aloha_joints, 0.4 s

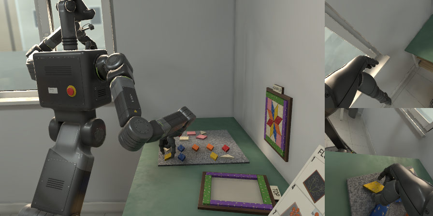R joints -44 28 39 120 81 -85 -83, 139 -375 29, 0 0 -100, 39 92 0, 28, tips 15 18 125, 15 76 125, 6 44 74, -10 40 66, -22 39 59. L joints 103 50 -57 119 83 -109 64, 386 200 478, 0 0 -100, -100 0 0, 96, tips 15 12 123, 21 -106 124, 4 -106 125, -13 -107 122, -28 -104 102. Torso joints 366. Base. Camera -929 -822 527, 89 39 -23, 39 -92 -4
[1.803, 0.873, -1.000, 2.083, 1.450, -1.906, 1.115, 1.00, 0.015, 0.012, 0.123, 0.021, -0.106, 0.124, 0.004, -0.106, 0.125, -0.013, -0.107, 0.122, -0.028, -0.104, 0.102, -0.776, 0.492, 0.672, 2.086, 1.413, -1.490, -1.445, 0.29, 0.015, 0.018, 0.125, 0.015, 0.076, 0.125, 0.006, 0.044, 0.074, -0.010, 0.040, 0.066, -0.022, 0.039, 0.059, 0.366, 0.000, 0.000, 0.000]

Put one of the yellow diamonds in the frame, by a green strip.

[1.803, 0.873, -1.000, 2.083, 1.450, -1.906, 1.115, 1.00, 0.015, 0.012, 0.123, 0.021, -0.106, 0.124, 0.004, -0.106, 0.125, -0.013, -0.107, 0.122, -0.028, -0.104, 0.102, -0.772, 0.489, 0.662, 2.072, 1.406, -1.482, -1.457, 0.29, 0.015, 0.018, 0.125, 0.015, 0.077, 0.125, 0.006, 0.044, 0.074, -0.010, 0.040, 0.065, -0.021, 0.039, 0.059, 0.366, 0.000, 0.000, 0.000]
